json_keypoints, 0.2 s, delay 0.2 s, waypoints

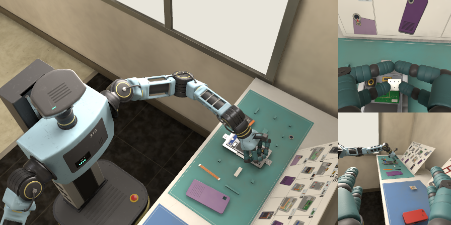R 391 -335 289, 27 96 -7, 96 -26 10, 112, tips 19 -66 131, 19 66 131, -19 66 131, -19 -66 131. L 646 390 47, 69 3 -72, 4 -100 -1, 0, tips 19 7 109, 19 -8 108, -19 -14 109, -19 14 109. Base. Camera 763 -325 1290, -36 45 -82, 80 59 -3
{"right": {"points": [358.6, -450.6, 297.2, 328.0, -318.0, 282.4, 454.4, -352.8, 295.4], "thumb": [18.6, -65.8, 131.2], "index": [18.6, 65.7, 131.2], "middle": [-18.6, 65.7, 131.2], "ring": [-18.6, -65.7, 131.2]}, "left": {"points": [563.1, 385.9, 132.9, 646.7, 379.6, 46.5, 645.9, 399.6, 46.6], "thumb": [18.6, 6.5, 108.7], "index": [18.6, -7.7, 108.1], "middle": [-18.6, -13.6, 109.3], "ring": [-18.6, 13.8, 109.4]}, "base": [0.0, 0.0, 0.000]}

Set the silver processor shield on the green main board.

{"right": {"points": [359.0, -450.8, 297.0, 328.5, -318.2, 282.0, 454.8, -353.1, 295.2]}, "left": {"points": [551.5, 409.0, 125.5, 634.3, 399.4, 38.6, 634.3, 419.7, 38.7], "thumb": [18.6, 5.4, 107.7], "index": [18.6, -4.7, 106.1], "middle": [-18.6, -8.1, 106.3], "ring": [-18.6, 8.3, 106.4]}, "base": [-0.1, 0.0, 0.000]}
